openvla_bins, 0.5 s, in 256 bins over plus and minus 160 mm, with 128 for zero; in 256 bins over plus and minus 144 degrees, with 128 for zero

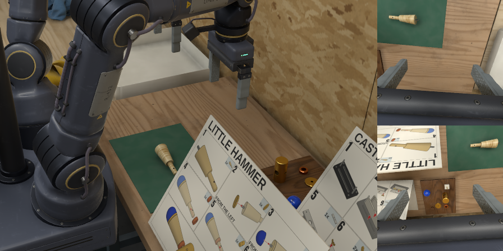R 81 -76 1164, -2 83 56, -42 -52 75, 110. L -57 -228 1439, -2 83 56, -42 -52 75, 110. Base. Camera 917, 2 -83 -56

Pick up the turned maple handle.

152 135 142 128 128 128 255 128 155 128 129 120 123 176 128 128 128
